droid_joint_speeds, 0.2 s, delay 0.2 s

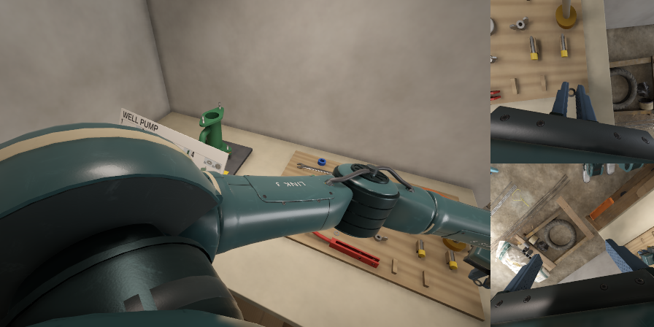R joints -4 119 20 109 122 -93 26, 357 -382 428, 0 0 -100, 0 100 0, 110. L joints 72 -9 -86 39 -124 70 62, 618 -35 106, 34 5 -94, 15 -99 0, 14. Torso joints 478. Base. Head 54 40. Camera 79 69 616, 45 62 -64, 81 -58 0

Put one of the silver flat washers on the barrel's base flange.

[0.00, -0.01, 0.00, 0.00, 0.00, 0.00, 0.00, 0.00, 0.00, 0.00, 0.00, 0.00, 0.00, 0.00, 0.00, 0.91, 0.000, -0.055, 0.044, -0.12, 0.00, 0.00]
